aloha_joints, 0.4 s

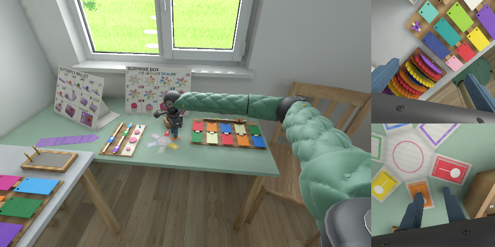R joints 72 49 -83 96 -103 84 140, 808 -285 18, 0 0 -100, 100 -5 0, 33. L joints -60 79 88 125 102 -115 27, 435 613 378, 0 0 -100, 0 -100 0, 110. Torso joints 562. Head -25 37. Camera 138 -34 625, 72 -34 -60, -43 -90 0
[-1.052, 1.378, 1.544, 2.185, 1.779, -2.015, 0.470, 1.00, 1.252, 0.850, -1.444, 1.672, -1.793, 1.472, 2.440, 0.30, 0.562, -0.441, 0.642]

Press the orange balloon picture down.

[-1.052, 1.378, 1.544, 2.186, 1.779, -2.016, 0.471, 1.00, 1.245, 0.848, -1.446, 1.669, -1.800, 1.464, 2.440, 0.30, 0.562, -0.440, 0.642]
